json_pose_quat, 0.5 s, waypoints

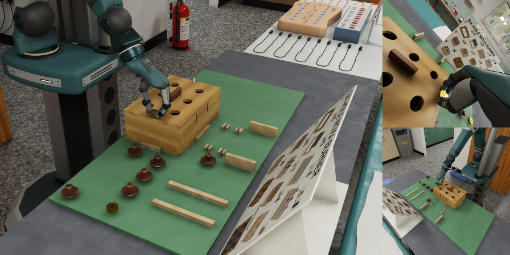R 174 478 121, 10 -1 -99, 12 99 0, 15, tips 16 33 123, 24 62 125, 7 65 124. Base. Camera 991 967 664, -77 -36 -53, -44 90 3
{"arm": {"position": [0.174, 0.478, 0.121], "rotation": [0.051, 0.059, 0.997, -0.004], "gripper": 0.015, "thumb": [0.016, 0.033, 0.123], "index": [0.024, 0.062, 0.125], "middle": [0.007, 0.065, 0.124]}, "base": [0.000, 0.000, 0.000]}

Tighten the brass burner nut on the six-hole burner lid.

{"arm": {"position": [0.176, 0.478, 0.119], "rotation": [-0.010, 0.149, 0.989, 0.000], "gripper": 0.001, "thumb": [0.020, 0.061, 0.111], "index": [0.021, 0.050, 0.120], "middle": [0.006, 0.051, 0.119]}}
